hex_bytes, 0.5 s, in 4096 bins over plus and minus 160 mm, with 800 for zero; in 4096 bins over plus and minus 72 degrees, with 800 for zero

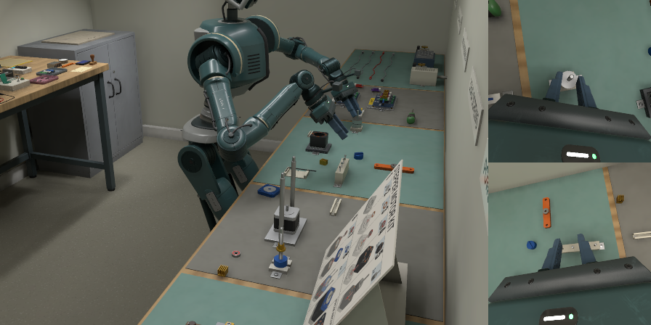R 309 568 1549, 64 75 -16, -25 0 -97, 31. L 441 644 1987, 47 78 -40, -65 0 -76, 28. Base. Camera 714, 0 40 92, 100 0 0

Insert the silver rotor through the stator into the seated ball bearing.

800800800800800800B837FD7FD8057FD7FC806FFF800800800
